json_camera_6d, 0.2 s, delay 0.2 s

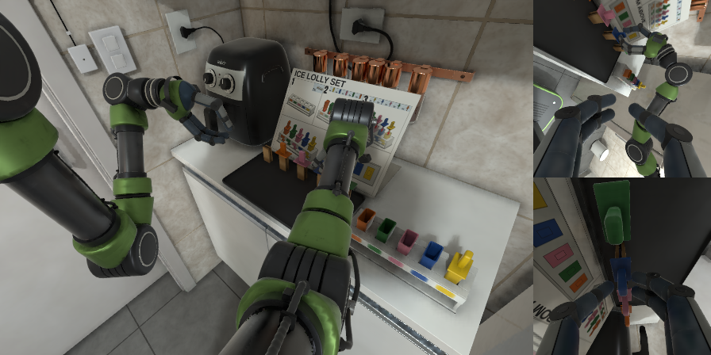R 167 -42 723, -22 50 84, -69 52 -50, 23, tips 0 -20 145, 12 21 146, -12 20 146. L -96 -104 563, 81 56 17, 52 -55 -65, 17, tips 0 18 145, 12 -17 147, -12 -17 147. Base. Camera 1489, -9 -75 -66
{"right": {"position": [0.167, -0.042, 0.723], "rotation": [0.687, 0.688, -0.234, -0.692, 0.523, -0.498], "gripper": 0.023, "thumb": [0.000, -0.020, 0.145], "index": [0.012, 0.021, 0.146], "middle": [-0.012, 0.020, 0.146]}, "left": {"position": [-0.096, -0.104, 0.563], "rotation": [0.269, -0.621, 0.736, 0.515, -0.553, -0.655], "gripper": 0.017, "thumb": [0.000, 0.018, 0.145], "index": [0.012, -0.017, 0.147], "middle": [-0.012, -0.017, 0.147]}, "base": [0.000, 0.000, 0.000]}

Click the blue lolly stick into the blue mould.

{"right": {"position": [0.166, -0.040, 0.726], "rotation": [0.687, 0.688, -0.233, -0.693, 0.523, -0.497], "gripper": 0.009, "thumb": [0.000, -0.012, 0.145], "index": [0.012, 0.015, 0.146], "middle": [-0.012, 0.012, 0.146]}, "left": {"position": [-0.095, -0.104, 0.563], "rotation": [0.269, -0.621, 0.736, 0.515, -0.553, -0.655], "gripper": 0.017, "thumb": [0.000, 0.018, 0.145], "index": [0.012, -0.016, 0.147], "middle": [-0.012, -0.017, 0.147]}, "base": [0.000, 0.000, 0.000]}
